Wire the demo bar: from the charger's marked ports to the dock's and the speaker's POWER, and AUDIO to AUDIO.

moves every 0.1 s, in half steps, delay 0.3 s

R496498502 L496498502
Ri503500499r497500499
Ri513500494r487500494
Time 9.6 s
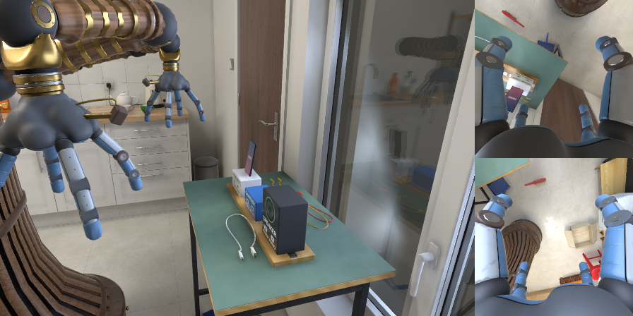C520 R436557361506600500426504433195t500390679i609500679m500609679r391500679e449480463 L441558543501600499400501500195t500610679i610500679m500390679r390500679e382488630

Ri523500489r477500489
Ri526500486r474500486
Ri521500486r479500486
Ri514500489r486500489
Ri505500495r495500495
Ri505500496r495500496
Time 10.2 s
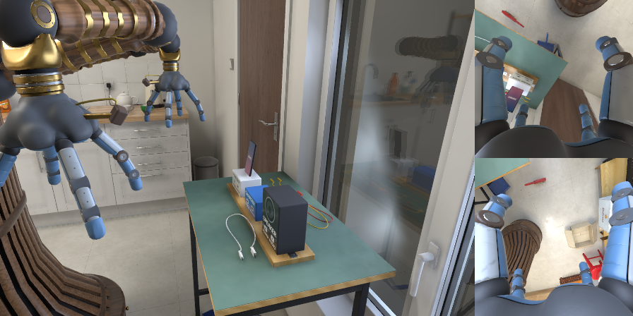C520 R436557361506600500425504433195t500390679i636500666m500609679r364500666e449480463 L441558543501600499400501500195t500610679i610500679m500390679r390500679e382488630

Ri506500495r494500495 Lt500499500i499500500m500501500r501500500
R496496498t500506500m500494500 L498500502498500500500t500494500i494500500m500506500r506500500
R496494496t500512500m500489500 L498500502496498500500t500488500i488500500m500512500r512500500
R494490494t500512500m500489500 L498500504490494502500t500489500i488500500m500512500r512500500
R490488490t500509500m500489500 L498502506484492504500t500492500i489500500m500511500r511500500
R490486486t500506500m500489500 L500504510480492505500t500495500i489500500m500511500r511500500
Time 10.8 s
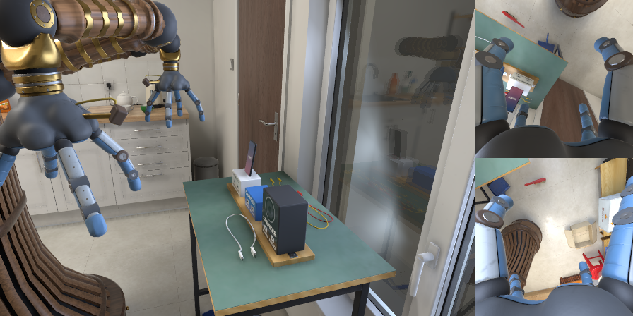C520 R436557361506600500425504433192t500394679i645500658m500605679r355500658e449480463 L441558543501600498400501500191t500606679i605500679m500395679r395500679e382488630

R490486486t500504500m500489500 L500504510476490507500t500495500i489500500m500511500r511500500
R490488488t500505500m500489500 L500504510474488507500t500494500i489500500m500511500r511500500
R492490492t500507500m500489500 L500506510472486507500t500493500i489500500m500511500r511500500
Rt500508500m500489500 L500506512470486507500t500492500i489500500m500511500r511500500
R496496500t500508500m500489500 L502506512468486507500t500491500i488500500m500512500r512500500
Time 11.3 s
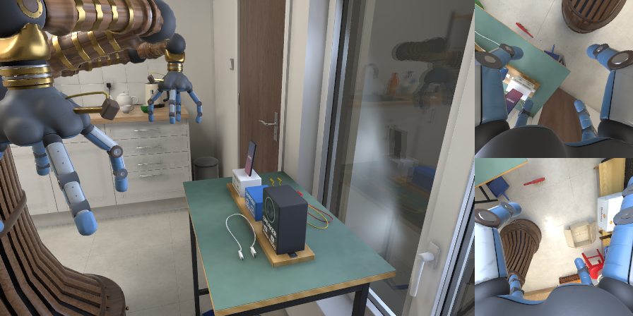C520 R434554357506600500425504433160t500408679i646500658m500587679r354500658e449478459 L442559544497598481400495492159t500592679i587500679m500413679r413500679e378496636

Rt500508500m500489500 L500506510470486509500t500491500i488500500m500512500r512500500
Rt500508500m500489500 L500506508472488507500t500491500i488500500m500512500r512500500
Rt500508500m500488500 L500506508476488505500t500491500i488500500m500512500r512500500
Rt500508500m500488500 L498504508480490505500t500491500i488500500m500512500r512500500
Rt500508500m500488500 L498504506484494506500t500489500i488500500m500512500r512500500
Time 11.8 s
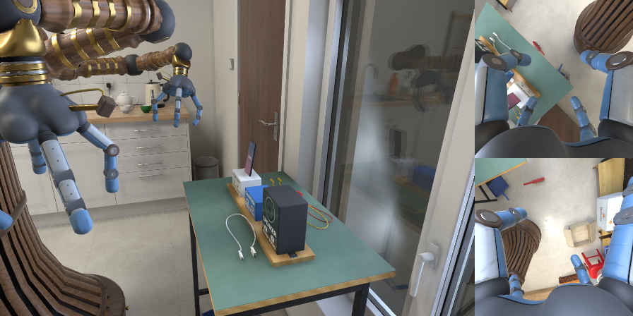C520 R434553357506600500425504433131t500420679i646500658m500571679r354500658e449478458 L443561546494589454403484482128t500579679i569500679m500431679r431500679e370511645

Rt500511500m500487500 L498502504488496504500t500488500i488500500m500512500r512500500
Rt500512500m500487499 Lt500488500i488500500m500512500r512500500
Rt500512500m500487494 L498498502498498500500t500487500i494500500m500506500r506500500
Rt500513500m500487489 Lt500487500i495500500m500505500r505500500
Rt500513500m500489487 Lt500495499
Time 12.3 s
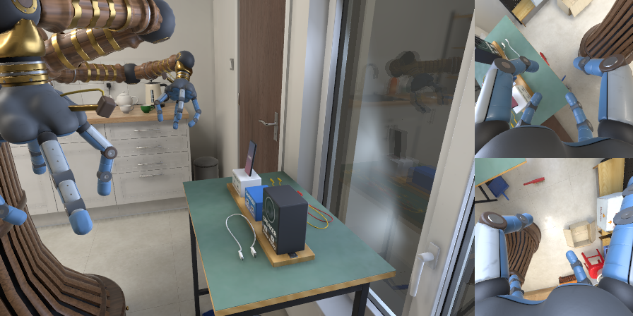C520 R434553356506600500425504433098t500435679i646500658m500552679r354500658e449478458 L443562547494580441405477478094t500562679i551500679m500449679r449500679e364523649

Rt500513495m500489490 Lt500492497i485500495m500515495r515500495
Rt500513489m500489494 Lt500497500i499500500m500501500r501500500
Rt500511487m500489497 Lt500493498i492500497m500508497r508500497
R494496502t500511489m500493499 L494498502t500485496i482500493m500518493r518500493
Rt500510494m500495500 Lt500501501i504500501m500496501r496500501
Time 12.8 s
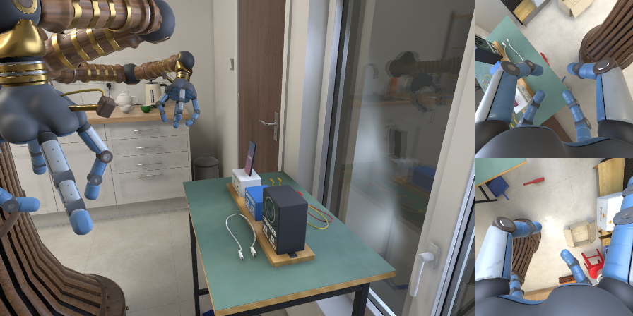C520 R434553356506600500425504433057t500456676i646500658m500533665r354500658e449478458 L443562547494580440405477477066t500547677i539500677m500461677r461500677e364523649

Rt500508497m500495500 Lt500505503i511500504m500489504r489500504
Rt500505499 Li515500505r485500505
Rt500504500 Lt500502501
Rt500504500
R498494502t500506500 L496494502m500499500
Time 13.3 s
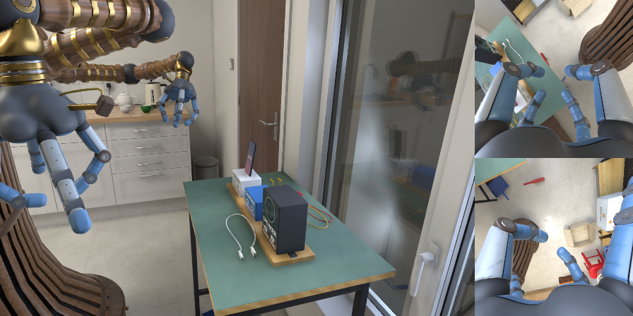C520 R433553357506600500426504433030t500472663i646500658m500522663r354500658e449478458 L443562547494580440405477477065t500544679i541500678m500459678r459500678e363523650

R496482502t500503499m500496498e502488506 L496482502e502484498
R496464500t500506495i497500503m500489493r503500503e502470504 L496466502e502466498
R496450500t500502499i500500499m500498499r500500499e500458504 L496452500e504456498
R496448502t500500501i501500499m500504502r499500499e498458506 L496448500e506456496
R498452502e500462508 L498452502e504460496
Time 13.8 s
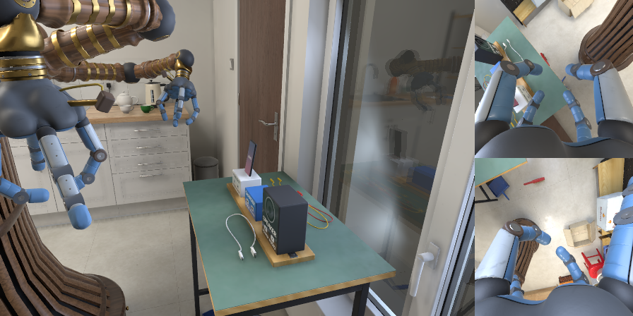C520 R433550357506600500426504433020t500479662i646500658m500518662r354500658e449476458 L443559547494580440405477477070t500545679i544500679m500455679r456500679e363522650

R498454500e500462506 L498454502e504460496
R498458500t500500501e500464506 L498458500e504464496
R496464502e502468506 L496464500e504468498
R496462502e502466506 L496462502e502466498
R496462502e502466506 L496464502e502464498
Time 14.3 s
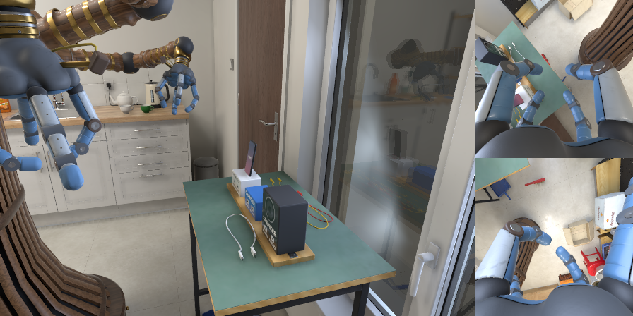C520 R434537356506600500425504433020t500480662i647500657m500520662r353500657e449464458 L443546547494580440405477477070t500545679i544500679m500455679r456500679e364509650

R496474500e504474504 L496474502e502472498
hold
L498498500
hold
hold
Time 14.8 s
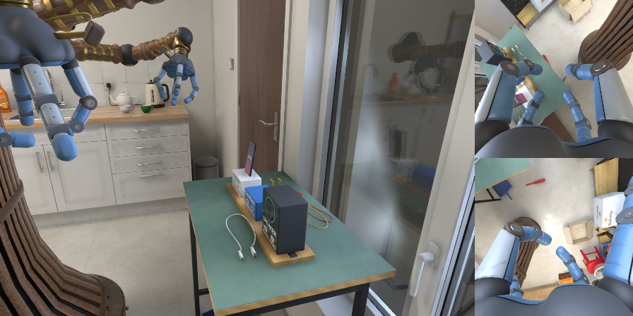C520 R433529356506600500426504433021t500480663i646500657m500520662r354500657e449455458 L442538547494580440405477477070t500545679i544500679m500455679r456500679e363500650

hold
R496496502 L496498502
L496500500
L498504496498496500500
L498508492494494502500e500504500
L496512488492492502500
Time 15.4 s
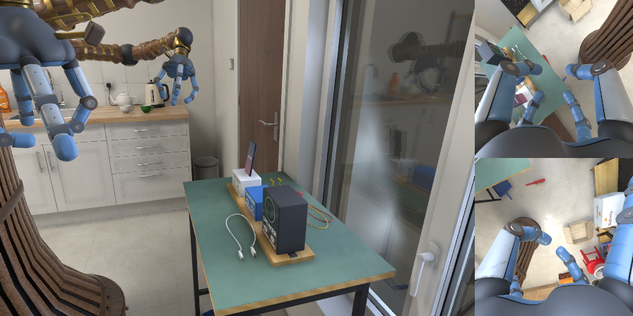C520 R433530356506600500425504433021t500480663i646500657m500520662r354500657e449454458 L443538547494580440405477477070t500545679i544500679m500455679r456500679e363499650

L496514484492488504500
L497516478490484504500e492512504
L497520474486482506500e488516506
L495522472484480508500e488518506
L495524472482478508500e484522508
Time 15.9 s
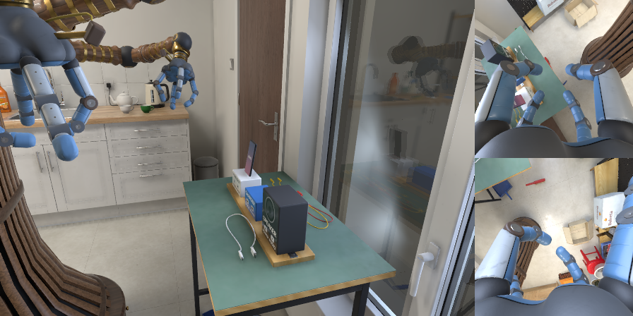C520 R433529357506600500425504433021t500480663i646500657m500520662r354500657e449455458 L443542543497577436408473471070t500545679i544500679m500455679r456500679e362502650

L495524470482476508500e482526508
L495524466478472509500e480530507
L493524466476470513500e478532507
L491522466474470515500e476534507
L491520466472470515500e476532507
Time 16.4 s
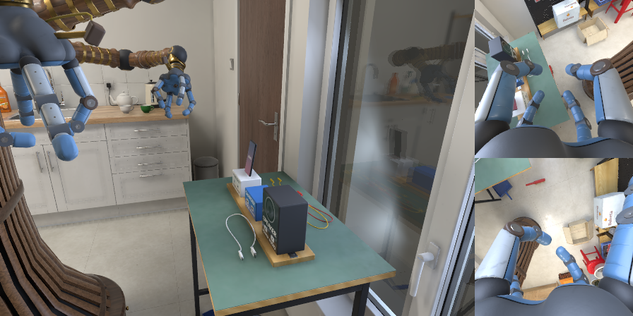C520 R433529357506600500425504433021t500480663i646500657m500520662r354500657e449454458 L443548534506566425418461459070t500545679i544500679m500455679r456500679e358506652

L491518470470468517500e472534509
L489514472467466519500e470538507
L489512474467466519500e468538507
L489510478465466521500e468536507
L486508482463466523500e468538505
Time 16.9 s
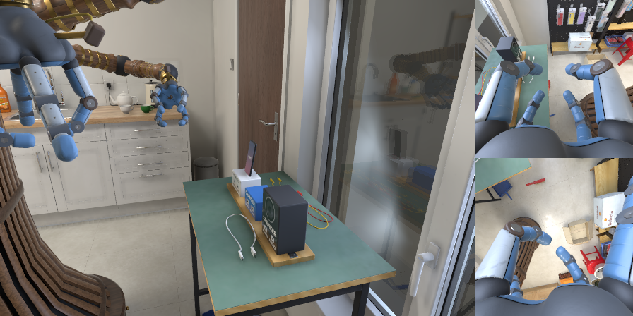C520 R433530357506600500425504433021t500480663i646500657m500520662r354500657e449454458 L442553524521547414439437451070t500545679i544500679m500455679r456500679e352513655

L486504488463464523500e464540505
L488502494463466523500e466540503
L486502498463468523500e466540501
L486502502463468523500
L486500506463468523500
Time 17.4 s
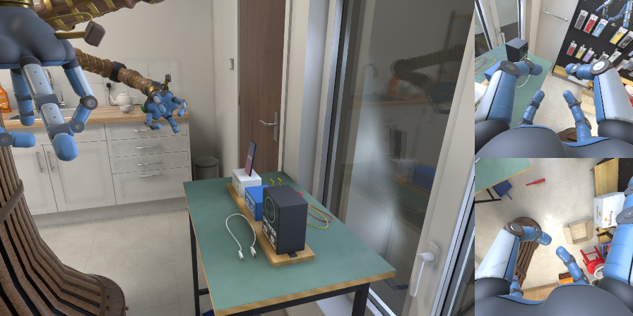C520 R433529357506600500425504433021t500480663i646500657m500520662r354500657e449454458 L441555519542525413470413461070t500545679i544500679m500455679r456500679e343520657

L486500512463470523500e468536499
L486500516465472521500e466540497
L486500516465474519500e470536495
L485502520468474517500e474530495
L483502520470476517500e476526495
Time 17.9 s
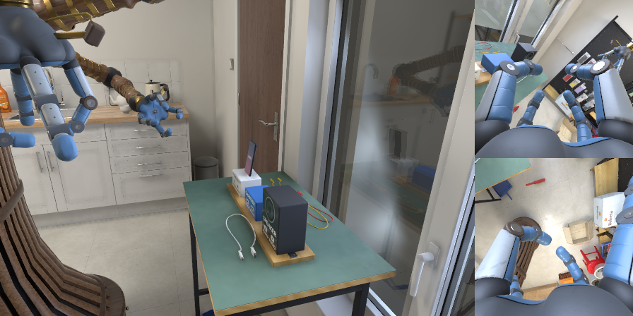C520 R433530357506600500425504433021t500480663i646500657m500520662r354500657e449454458 L439555521563507423499401490070t500545679i544500679m500455679r456500679e335528658

L483502520474478515500e478522497
L485502520476480513500e482518498
L488502518478482513500e484518498
L490504518482486512500e486514498
L490502516484488508500e490510500
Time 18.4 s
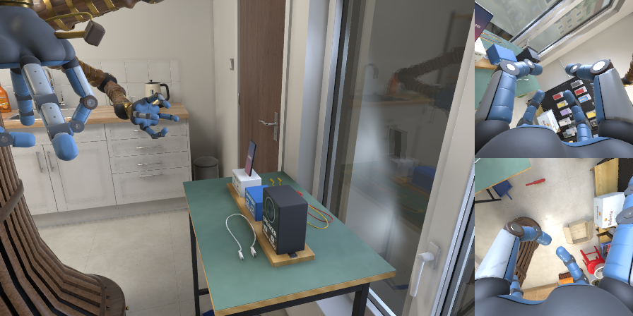C520 R433529357506600500425504433021t500480663i646500657m500520662r354500657e449454458 L436555526579499438514403520070t500545679i544500679m500455679r456500679e327535657

L490502514488490506500e492508498
L492500510492492504500e494508498
L494500506494494504500e498506498
hold
L496498500500500500500
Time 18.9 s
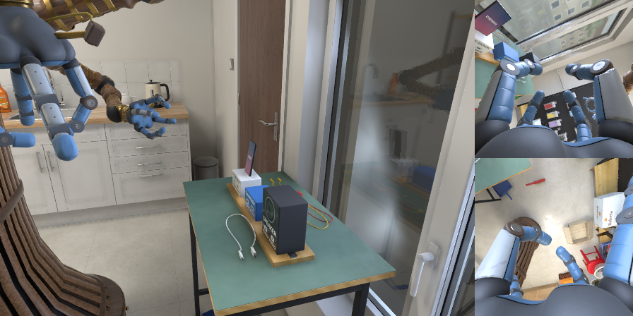C520 R433529357506600500425504433021t500480663i646500657m500520662r354500657e449454458 L434556531586497448519409537070t500545679i544500679m500455679r456500679e324538656

hold
hold
R498498500 L498500502
R502494496494500498500 L498508502500496502500
R510490488488498498500 L498520504500492506500
R525482481476496497500 L498536506502486512500
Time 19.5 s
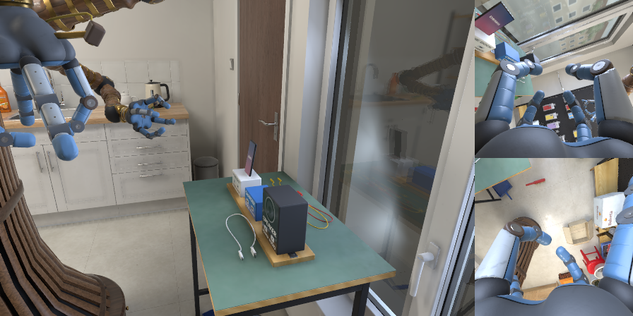C520 R433529357506600500425504433021t500480663i646500657m500520662r354500657e449455458 L433556531586497450519410539070t500545679i544500679m500455679r456500679e323539656

R541472471464496495500 L500548508504480518500
R557458464452494491500 L498556508507474526500
R569444456442492488500 L498556508513470532500
R575430458436492488500 L498550506517470534500
R577422462434490488500 L496540502521470537500
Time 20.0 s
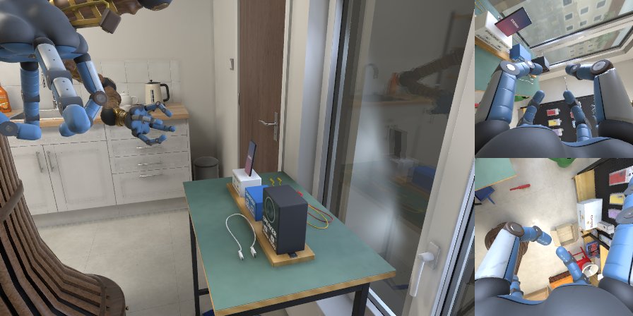C520 R441525350509597479427492432021t500480663i646500657m500520662r354500657e449457465 L434566533592507461524412540070t500545679i544500679m500455679r456500679e326541654

R579416468432490488500 L494530500523472537500
R579412472432490488500 L494520496525476539500
R577408478432490488500 L496512496529480539500
R576406484432490490500 L496504496529484539500
R576404492432490490500 L496498496527490541500
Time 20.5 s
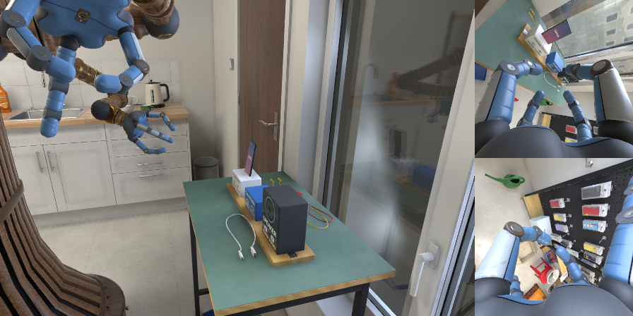C520 R463504338523569431430462439021t500480663i646500657m500520662r354500657e447474486 L433579535590542489543416534070t500545679i544500679m500455679r456500679e345543645

R574404500430488490500 L496496496523498541500
R572404506430488492500 L496492502517508540500
R570406510430488492500e479652455 L496492506509516540500
R567410520432488492500e474648437 L492494512497524538500
R563416528434488494500e468648417 L489498520487530534500e452478555
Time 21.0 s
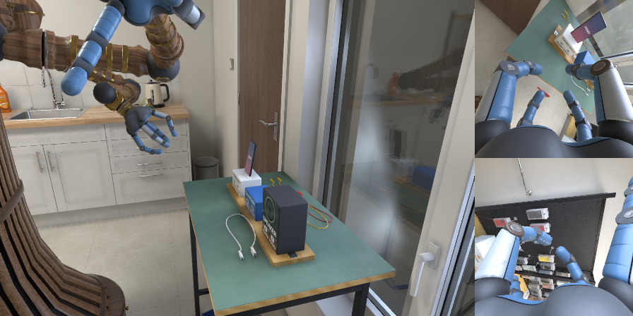C520 R485477335535516408431438463021t500480663i646500657m500520662r354500657e444505493 L432581535569572508569431520070t500545679i544500679m500455679r456500679e366540632

R559424538436488494500e463642401 L483500526473534527500e414496572
R557434544436488494500e459630387 L479502527461534523500
R553444551436486494500e451622373 L475502529454530517500
R550454559438486496500e448604369 L473502529450526513500
R544468563442488496500 L473502527454518509500
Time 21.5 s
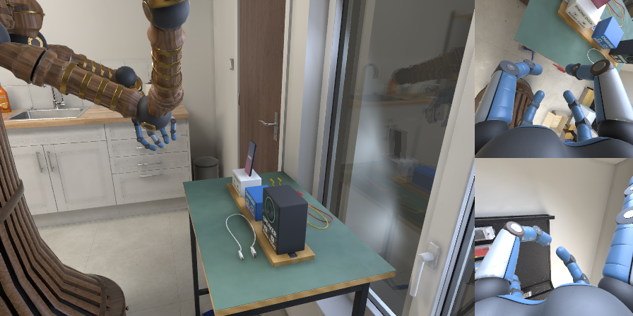C520 R504452342542462418429430496021t500480663i646500657m500520662r354500657e438540476 L428582538543589485590457504070t500545679i544500679m500455679r456500679e360534641

R538478567444488498500 L479500521462512505500
R534490571446488499500 L484500516472508501500
R530502571450488501500 L490500510482504502500
R526510575450488503500 L494500506
R520518577448488503500 L498500502498500500500
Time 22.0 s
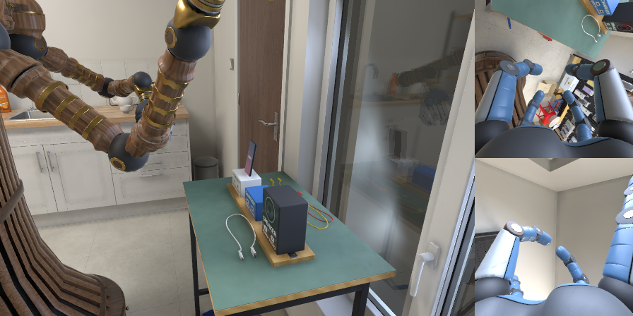C520 R516441360547426452425438524021t500480663i646500657m500520662r354500657e428563447 L422582543530578446594465501070t500545679i544500679m500455679r456500679e329541654

R514528582446488505500e447522401
R510538588442488506500e447516403
R506550592438488508500e446510411
R499558596436486510500e452502417
R493566596434486514500e454498421
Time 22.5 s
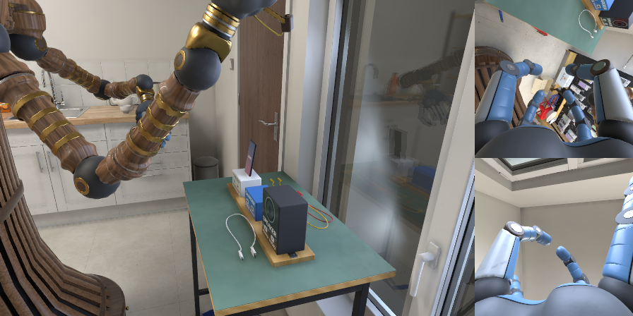C520 R522445383551414494423452542021t500480663i646500657m500520662r354500657e415571423 L421582544529575441594466502070t500545679i544500679m500455679r456500679e323543654

R487574594432486516500e460492427
R484578590432486516500e464488431 L496498502
R480582587432486516500e470484435
R474586583433488518500e472480439
R468590581433488520500e476478443
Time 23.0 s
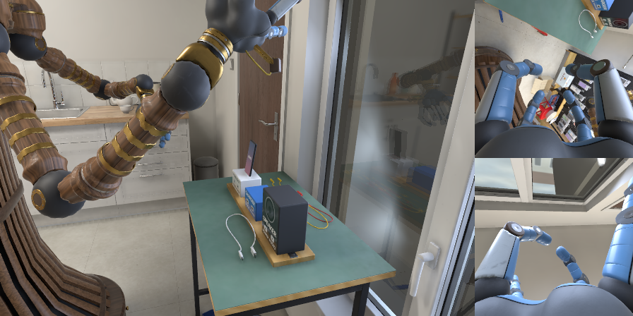C520 R522463410556431546421473555021t500480663i646500657m500520662r354500657e402573403 L421582544529575441594466502070t500545679i544500679m500455679r456500679e323543654

R464594577431488520500e481474445
R462600575431488518500e487472450
R458602571431488518500e489472454
R454608569433488518500e493472460
R452610567434488516500e497472464
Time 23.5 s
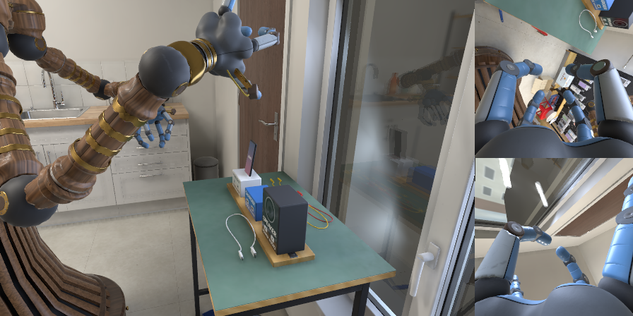C520 R514489434557479579418495557021t500480663i646500657m500520662r354500657e394571390 L421582544529575441594466502070t500545679i544500679m500455679r456500679e323543654

R448612565436486514500e501474470
R444612561438486514500e503476474
R440612556438486512500e505478480
R439614552440484510500e506484486
R435614550444482508500e508488492
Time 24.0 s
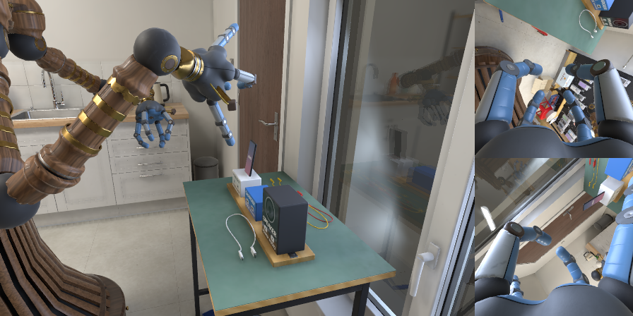C520 R502522452547535581412514545021t500480663i646500657m500520662r354500657e391566381 L421582544529575441594466502070t500545679i544500679m500455679r456500679e323543654

R433614550446482507500e508492496
R429614548448482507500
R425612544450480505500
R421610542452478503500
R417608540454476503500
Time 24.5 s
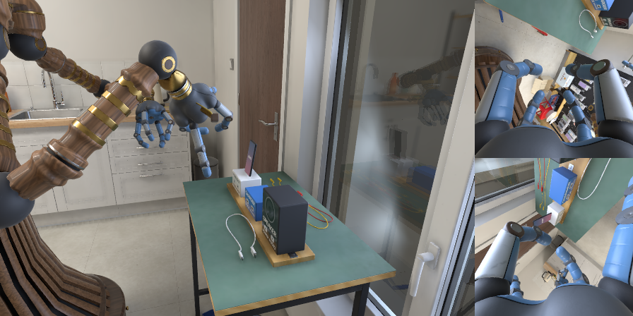C520 R484556465534575557406527521021t500480663i646500657m500520662r354500657e390564378 L421582544529575441594466502070t500545679i544500679m500455679r456500679e323543654

R413608538456476501500
R411604534460476499500
R407598530464474499500
R415584522470476501500
R428568516476480499500
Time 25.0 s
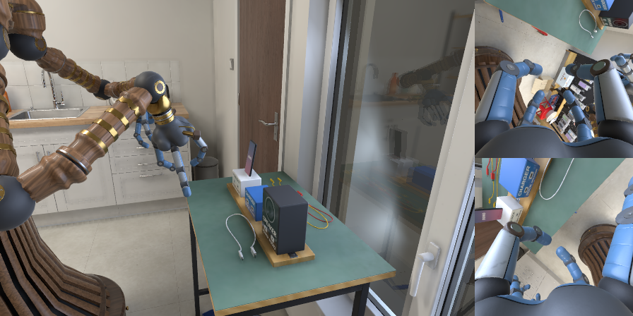C520 R462587474525593527405529489021t500480663i646500657m500520662r354500657e388567380 L421582544529575441594466502070t500545679i544500679m500455679r456500679e323543654

R448546511484486500500
R466528505490490502500
R482512502
hold
R496498500500500500500
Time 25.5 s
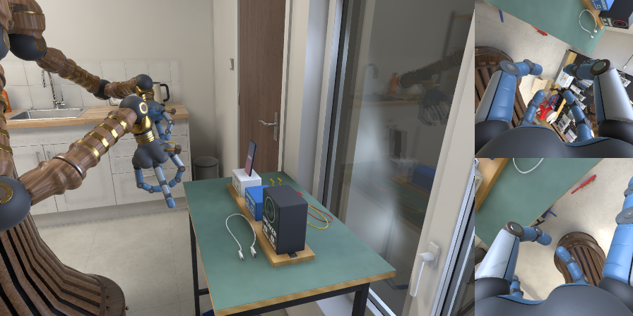C520 R443606478524597509410526466021t500480663i646500657m500520662r354500657e387567380 L421582544529575441594466502070t500545679i544500679m500455679r456500679e323543654

hold
R498500500
hold
hold
R500500498 L498500498
hold
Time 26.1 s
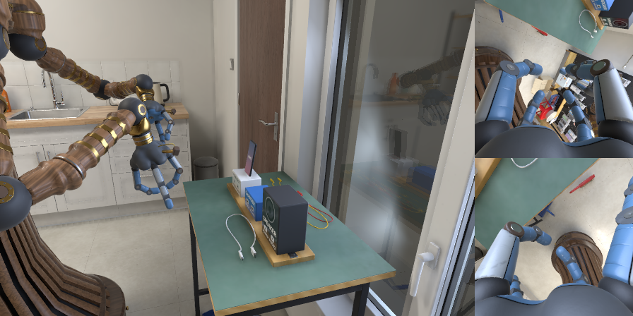C520 R442607478523597508410525464021t500480663i646500657m500520662r354500657e387567379 L421582544529575441594466502070t500545679i544500679m500455679r456500679e323543654

hold
Lt500495500i495500500m500505500r505500500
Lt500490503i492500501m500508501r508500501
Lt500486501m500512498
Lt500477493i492500501m500517494r508500501
Lt500470484i492500501m500516493r508500501
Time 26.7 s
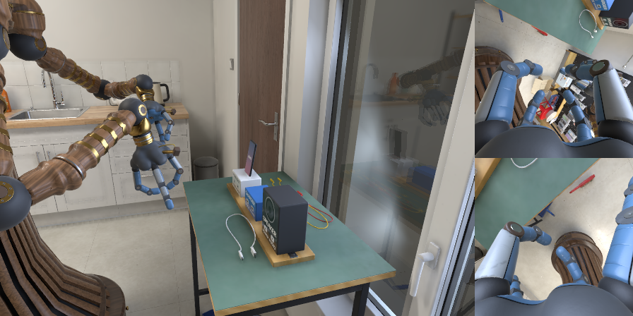C520 R442608478523597508410525464021t500480663i646500657m500520662r354500657e387567379 L421582544529575441594466502065t500542679i542500679m500457679r458500679e323543654

Lt500472483i492500500m500516492r508500500
Lt500478485i490500499m500515491r510500499
Lt500481487i491500498m500515491r509500498
Lt500483488m500514491
Lt500484487m500513492
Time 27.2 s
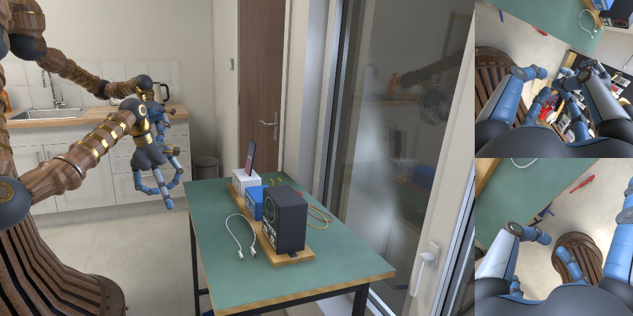C520 R442608478523597508410525464021t500480663i646500657m500520662r354500657e387567379 L421582544529575441594466502004t500504665i530500680m500480671r470500680e323543654

Lt500482480
Lt500480475i499500500m500514491r501500500
Lt500480477m500514491
Lt500481477m500514491 B505495498
Lt500486477m500512492 B512488496
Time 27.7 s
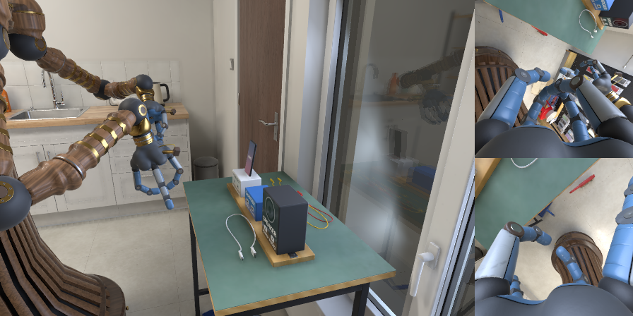C520 R442608478523597508410525464021t500480663i646500657m500520662r354500657e387567379 L421582544529575441594466502000t500493661i523500679m500481670r477500679e323543654

Lm500511493 B521479493
Lm500511494 B529471490
Lm500510494 B536463488
Lm500510494 B540458487
Lm500510494 B543455485
